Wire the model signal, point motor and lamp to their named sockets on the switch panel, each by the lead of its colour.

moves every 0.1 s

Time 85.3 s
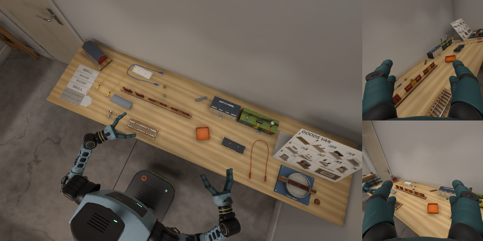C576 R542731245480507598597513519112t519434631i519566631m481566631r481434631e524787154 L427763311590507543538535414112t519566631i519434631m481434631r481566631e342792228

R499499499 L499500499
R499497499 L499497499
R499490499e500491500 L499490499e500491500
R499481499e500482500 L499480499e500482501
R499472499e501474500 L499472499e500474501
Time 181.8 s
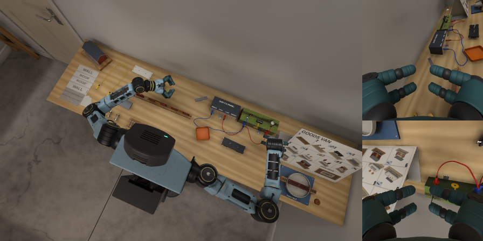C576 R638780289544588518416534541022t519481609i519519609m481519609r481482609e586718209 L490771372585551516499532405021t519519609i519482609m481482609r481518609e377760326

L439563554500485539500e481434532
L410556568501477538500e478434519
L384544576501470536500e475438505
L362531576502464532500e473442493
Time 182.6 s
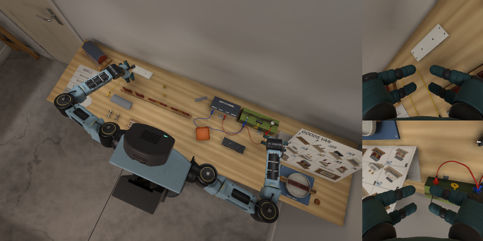C576 R638780289544588518416534541022t519481609i519519609m481519609r481482609e586718208 L407794412509587549542541419021t519519609i519481609m481481609r481518609e361724326

L357505500501460511500e480486466
L375508487500464508500
L395511479499468505500
L416513475499473503500
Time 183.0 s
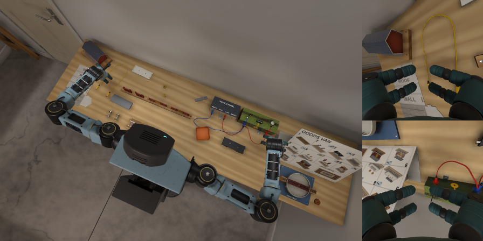C576 R637780289544588518416534541022t519481609i519519609m481519609r481482609e586719208 L366796408482587547568545442021t519519609i519481609m481481609r481518609e355720315

L437513476499479502500
L457511480499485501500
L474507486499491501500
hold
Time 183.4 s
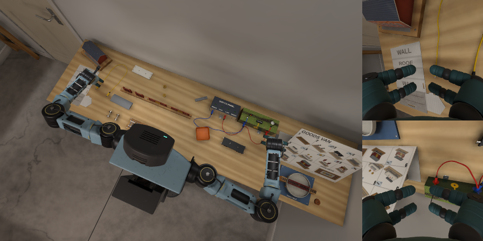C576 R638780289544588518416534541022t519481609i519519609m481519609r481482609e586719209 L351800402474587542576545454021t519519609i519481609m481481609r481518609e353718311

hold
hold
L500500499
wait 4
L501499499
hold
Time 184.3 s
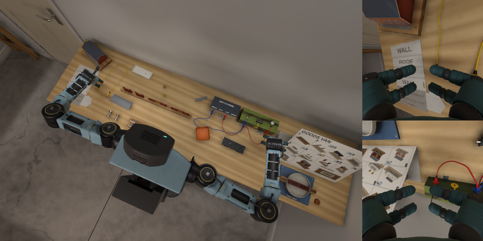C576 R638780289544588518416534541022t519481609i519519609m481519609r481482609e586719209 L351800401473587542576545454021t519519609i519481609m481481609r481518609e353718311

hold
hold
L500501499499500499500
L500503498497500498500
L500507498494500495500
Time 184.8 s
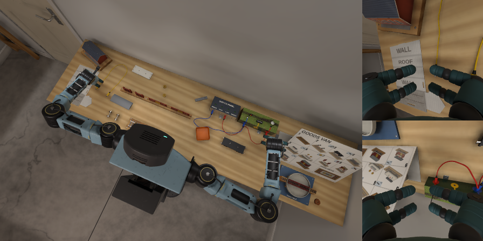C576 R638780289544588518416534541022t519481609i519519609m481519609r481482609e586719209 L351800401474588541577544453021t519519609i519481609m481481609r481518609e353718311

L500511498491500493500
L500515499488500490500
L500518499485500489500
L500520499484500487500
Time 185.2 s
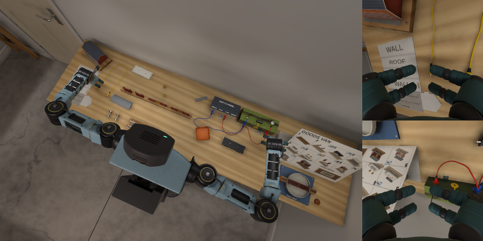C576 R638780289544588518416534541022t519481609i519519609m481519609r481482609e586719209 L351805401483594529580531449021t519519609i519481609m481481609r481518609e355720316

L501521498483500487500
L501523498485500488500
L501525498487500490500
L501526498490500492500
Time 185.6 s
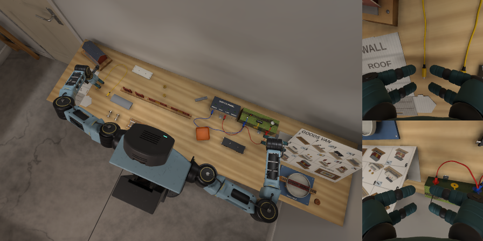C576 R637780289544588518416534541022t519481609i519519609m481519609r481482609e586719209 L352813400496599512583510445021t519519609i519481609m481481609r481518609e360726324

L501524499492500494500
L501519499495500496500
L500514499
L500507499499500499500
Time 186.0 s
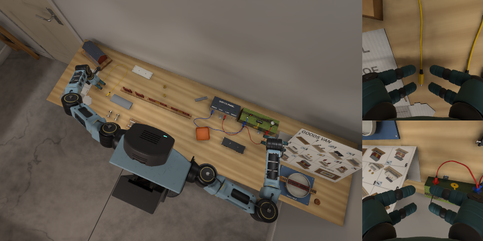C576 R637780289544588518416534541022t519481609i519519609m481519609r481482609e586719208 L352820400502600505583501445021t519519609i519481609m481481609r481518609e364731330

L500503499
hold
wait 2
L499500499
L499502500
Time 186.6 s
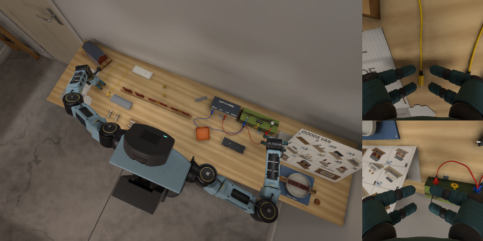C576 R638780289544588518416534541022t519481609i519519609m481519609r481482609e586719208 L352821400503600504583500445021t519519609i519481609m481481609r481518609e365732330

L498504501
L498505501500501500500
L498505501
L499506500
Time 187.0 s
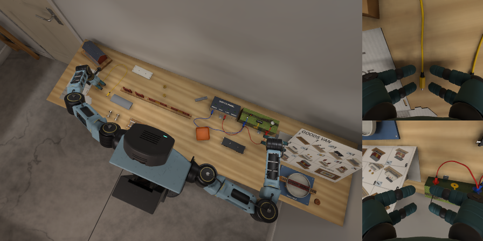C576 R638780289544588518416534541022t519481609i519519609m481519609r481482609e586719208 L352823400503600504583500444021t519519609i519481609m481481609r481518609e366733332

L500506500
L500506499
L500506499
L499506499
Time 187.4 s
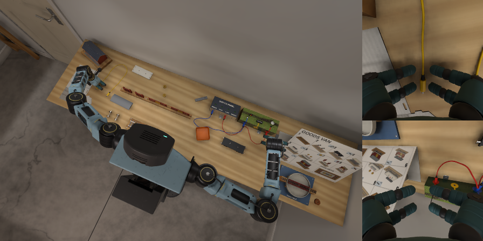C576 R638780289544588518416534541022t519481609i519519609m481519609r481482609e586719208 L352825400503600504583500444021t519519609i519481609m481481609r481518609e367735332

L500506499
L500505499
L500505499
L500506499
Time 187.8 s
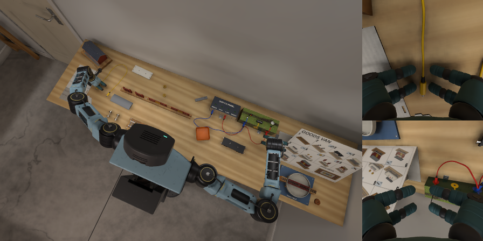C576 R638780289544588518416534541022t519481609i519519609m481519609r481482609e586719208 L352827400503600504583500444021t519519609i519481609m481482608r481518608e368736333

L500507499m500500501
L499500500r500501502
L499499500m500500502
Lm500500503r500502503
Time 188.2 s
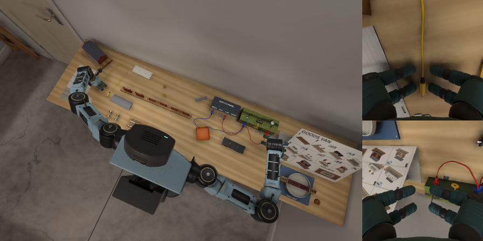C576 R638780289544588518415534541022t519481609i519519609m481519609r481482609e586719209 L352827400502600504583500444021t519519609i519481609m481482608r481518608e368736333

hold
Lm500499502
Lm500498502
L500501499t500495500i500505500m500505500r500495500
hold
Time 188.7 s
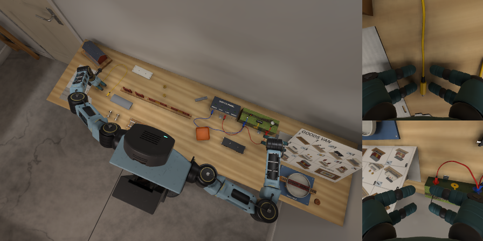C576 R638780289544588518416534541022t519481609i519519609m481519609r481482609e586719209 L352826401503600504583500444020t519518609i519482609m481483609r481518609e368736333

Lm500505500r500495500
Lt500495500i500505500m500505500r500495500
Lt500495500i500505500m500505500r500495500
Lm500499500r500501500
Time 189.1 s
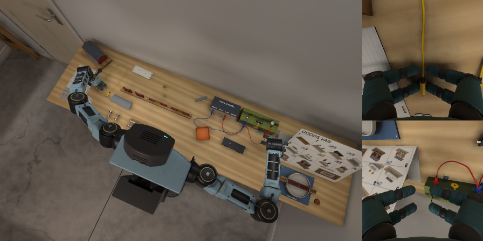C576 R638780289544588518416534541022t519481609i519519609m481519609r481482609e586719209 L352826401503600504583500444009t519512609i519487609m481488609r481513609e368736333

Lt500495500i500505500m500499500
L500501499500500500500t500495501i500505501
Li500505500
Lt500495500i500505500
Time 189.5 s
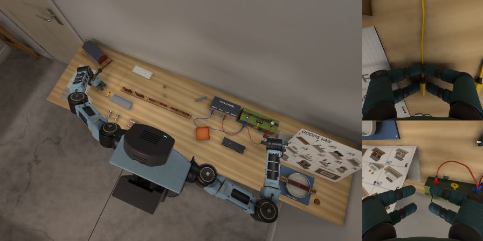C576 R638780289544588518416534541022t519481609i519519609m481519609r481482609e586719209 L352827401503600504583500444000t519507609i519492609m481488608r481514608e368736333

Lt500494500i500506500
Lt500494499i500506499
Li500507498
Lt500495495i500507494m500505497r500495498
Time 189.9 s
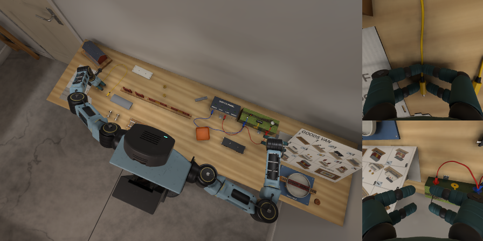C576 R638780289544588518416534541022t519481609i519519609m481519609r481482609e586719209 L352826400502600504583500444000t519505612i519493612m481487609r481514609e368736333

Lt500491492i500513489m500511493r500489494
Lt500488488i500518483m500516488r500485489
Lm500514489r500486489
Lt500489490i500517485m500512491r500488491
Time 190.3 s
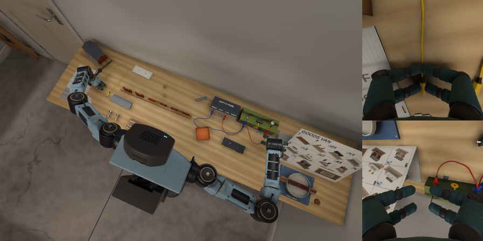C576 R638780289544588518416534541022t519481609i519519609m481519609r481482609e586719209 L352826401503600504583500444000t519504611i519493611m481491607r481511608e368736333

Lt500490491i500514488m500509493r500491493
L500498499t500492494i500511491m500506496r500494496
L500494498t500494495i500508494m500503498r500497498
L500485498t500495496i500507495m500502499r500498499
L500475498
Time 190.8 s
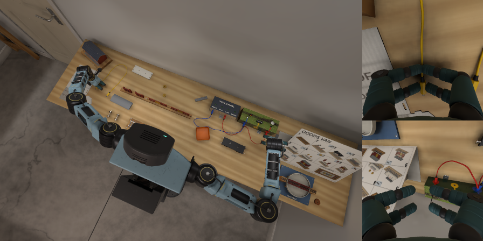C576 R637780289544588518416534541022t519481609i519519609m481519609r481482609e586719208 L352825400503600504583500444000t519505611i519493611m481489608r481512608e367734332

L503465500
L508457503
L516451509
L525448515
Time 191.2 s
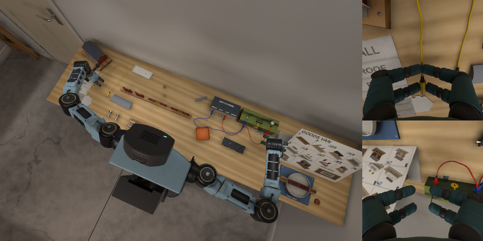C576 R637780289544588518416534541022t519481609i519519609m481519609r481482609e586719208 L355810402502600504583500444000t519505611i519493611m481489608r481512608e363729329

L532447521501500499500
L536447524502500498500
L538446525505500497500
L539446526508500495500
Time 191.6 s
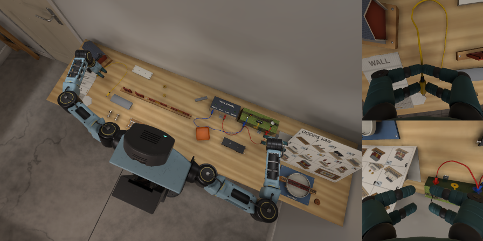C576 R638780289544588518416534541022t519481609i519519609m481519609r481482609e586719209 L365795409504600506583500444000t519505611i519493611m481489608r481512608e364726330

L537445524511500493500
L535445521513500491500
L529443515515500489500
L522440507516500488500
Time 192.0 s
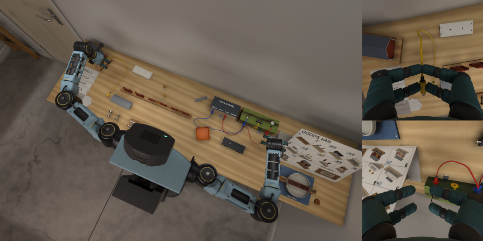C576 R638780289544588518416534541022t519481609i519519609m481519609r481482609e586719208 L378774418514597522583501444000t519505611i519493611m481489608r481512608e363723330

L513436498517500488500
L505433490518500488500
L500432484519500488500
L498431481519500488500
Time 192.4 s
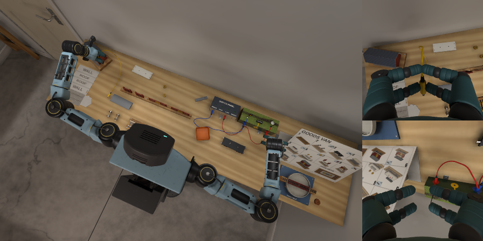C576 R638780289544588518416534541022t519481609i519519609m481519609r481482609e586719208 L380755416524589539583502445000t519505611i519493611m481489608r481512608e357719320

L497431480520500488500e483493461
L496431479519500488500e486499463
L496432479520500488500
L496432479520500489500
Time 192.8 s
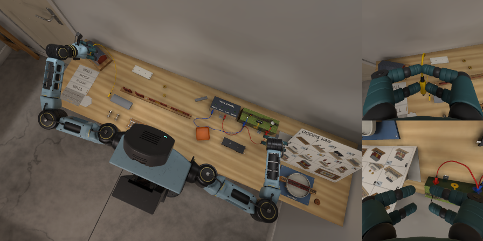C576 R638780289544588518416534541022t519481609i519519609m481519609r481482609e586719209 L380729410536572560584504446000t519505611i519493611m481489608r481512608e352717307

L496433479519500490500
L496432479518500491500
L496431479515500492500
L496431479512500494500
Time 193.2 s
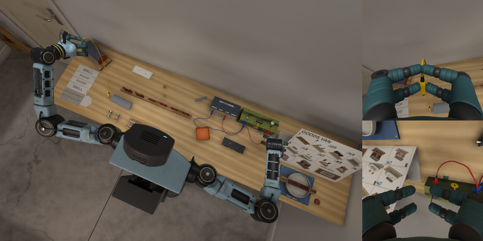C576 R638780289544588518416534541022t519481609i519519609m481519609r481482609e586719209 L379709404541557572585506447000t519505611i519493611m481489608r481512608e350717300

L496431480508500497500
L496431480505499499500
L497430480503499501500
L497430480502499502500
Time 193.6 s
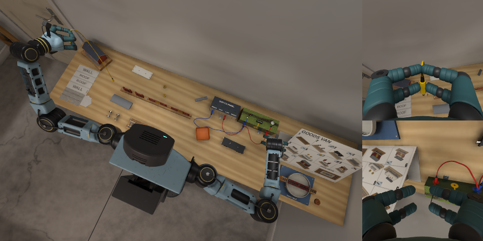C576 R637780289544588518416534541022t519481609i519519609m481519609r481482609e586719209 L377683397541550576585509448000t519505611i519493611m481489608r481512608e352716306

L497435481501499502500
L497442483501498501500e533481561
L498454487
L499465490
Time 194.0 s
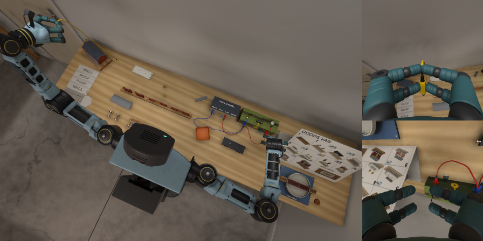C576 R638780289544588518416534541022t519481609i519519609m481519609r481482609e586718209 L376666392540550577585510449000t519505611i519493611m481489608r481512608e361711325

L499478492500499501500
hold
hold
hold
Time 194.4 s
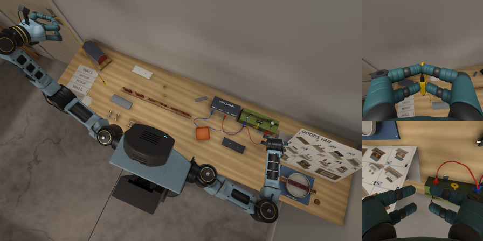C576 R638780289544588518416534541022t519481609i519519609m481519609r481482609e586718209 L376661391539550577586511449000t519505611i519493611m481489608r481512608e365706330

hold
L500499499
hold
hold
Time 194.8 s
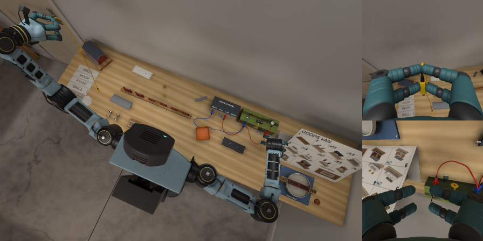C576 R638780289544588518416534541022t519481609i519519609m481519609r481482609e586718209 L376661391539550577586511450000t519505611i519493611m481489608r481512608e365706330

hold
B500497500
B500489500
B500480500
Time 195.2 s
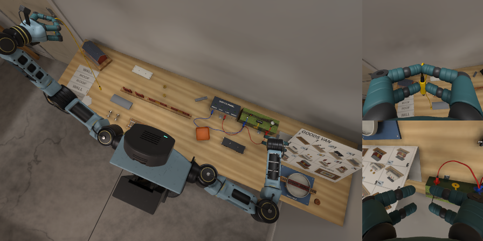C576 R638779289545588518416535541022t519481609i519519609m481519609r481482609e588718208 L377661391539550577586511450000t519505611i519493611m481489608r481512608e366706329

B501471500
B501463500
B501455500
L502499498 B500449501
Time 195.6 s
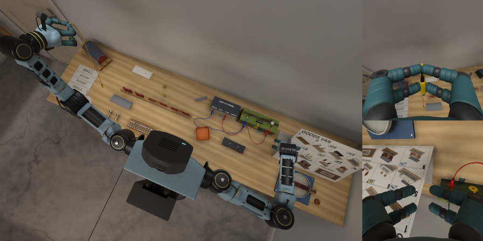C576 R656780282544588518416534541022t519481609i519519609m481519609r481482609e602718202 L394661384539550577586511450000t519505611i519493611m481489608r481512608e380706324

B501443501
B501439500
B501436500
B501435500
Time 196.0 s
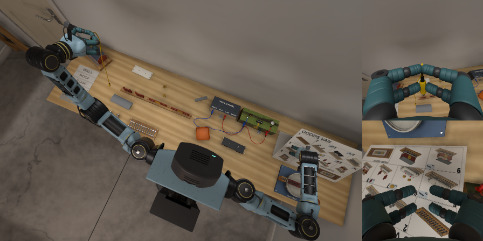C576 R680780273544588518415534541022t519481609i519519609m481519609r481482609e626718193 L418661374539550577586511450000t519505611i519493611m481489608r481512608e404706314

B501434500
B501434500
B501436501
B501440501
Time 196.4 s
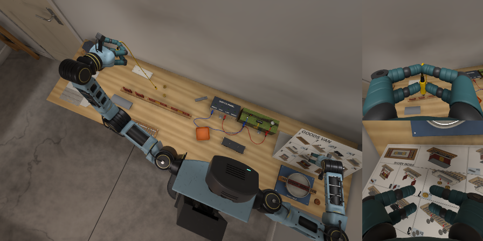C576 R703780264544588518415534541022t519481609i519519609m481519609r481482609e652718183 L441661364539550577586511450000t519505611i519493611m481489608r481512608e430706303

B501445500
B501450500
B501457500
B500464500
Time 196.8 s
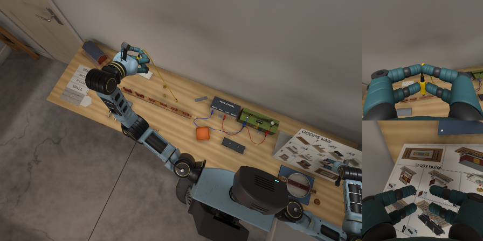C576 R725780255544588518415534541022t519481609i519519609m481519609r481482609e672718175 L464660356539550577586511450000t519505611i519493611m481489608r481512608e450706295

B500473500
B500481500
B500490500
hold
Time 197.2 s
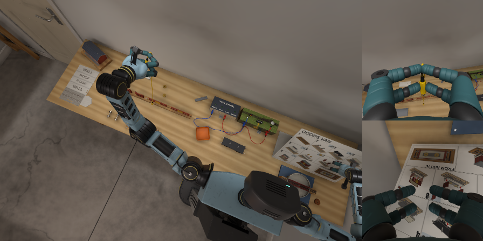C576 R731780252544588519415534541022t519481609i519519609m481519609r481482609e680718172 L470660353539550577586511450000t519505611i519493611m481489608r481512608e458706292

hold
hold
hold
hold
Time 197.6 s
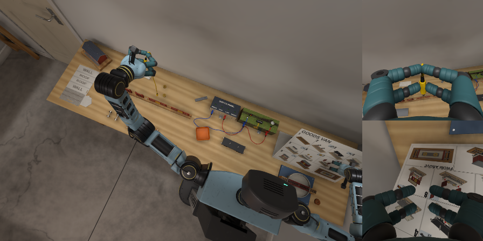C576 R730780253544588518415534541022t519481609i519519609m481519609r481482609e680718172 L469661353539550577586511450000t519505611i519493611m481489608r481512608e458706292

hold
hold
L498499493501501501500
L495499486503503501500
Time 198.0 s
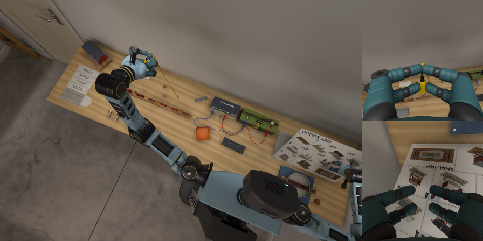C576 R731780252544588518415534541022t519481609i519519609m481519609r481482609e680718172 L469661353539550577586511450000t519505611i519493611m481489608r481512608e458706292

L493499473506507503500
L492500463509510505500
L495504456512513507500
L501511455514515509500
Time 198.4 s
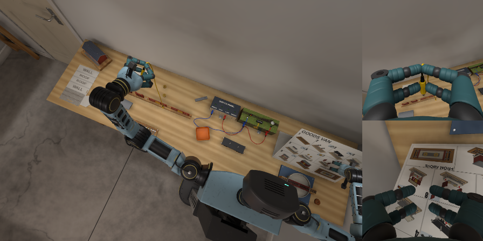C576 R731780253544588518415534541022t519481609i519519609m481519609r481482609e680718172 L467661343543545578580520444000t519505611i519493611m481489608r481512608e453710286

L513522462515517509500e465526425
L525533471514518508500
L535544481513520506500
L541551488510522504500
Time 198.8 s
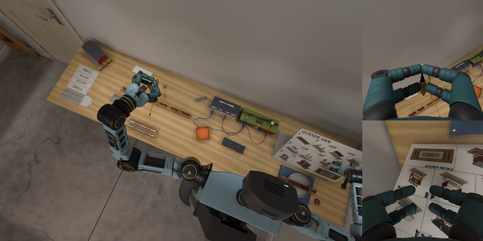C576 R730780252544588518415534541022t519481609i519519609m481519609r481482609e680718172 L476671332555537575563540434000t519505611i519493611m481489608r481512608e443719261

L544555492507524504500
L544555494504524505500
L543554495501524507500
L542552494499523510500
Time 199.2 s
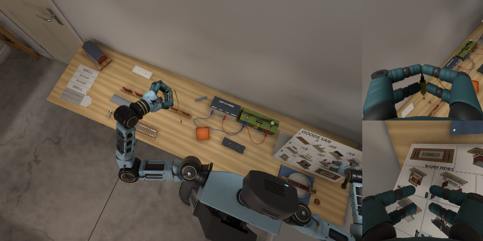C576 R731780252544588518415534541022t519481609i519519609m481519609r481482609e680718172 L491689330570538561542547422000t519505611i519493611m481489608r481512608e443727250

L541550494498522513500
L540549494498521515500
L539548494498520516500
L537548495498520517500e500496515
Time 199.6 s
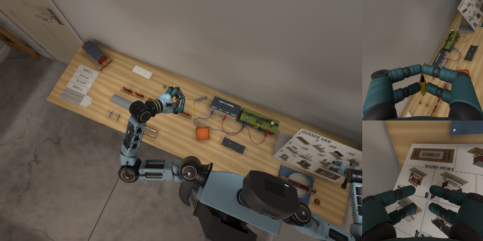C576 R731780252544588518415534541022t519481609i519519609m481519609r481482609e680718172 L504706328575551542514550415000t519505611i519493611m481489608r481512608e443728250

L536547495499519518500
L536546494500519517500
L535546494500519517500
L535545494500520516500
